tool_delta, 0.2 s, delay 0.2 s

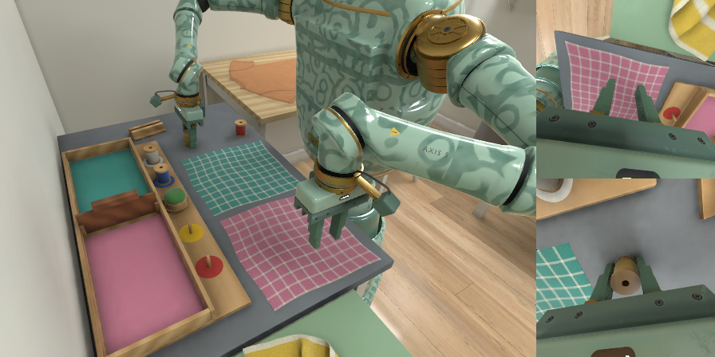R -214 532 857, -5 100 -2, -50 0 87, 35. L 113 422 390, 1 100 1, -88 2 -48, 33. Base. Camera 545, 2 61 79, 100 -4 0

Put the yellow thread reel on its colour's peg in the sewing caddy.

R511478431500500500490 B500500500
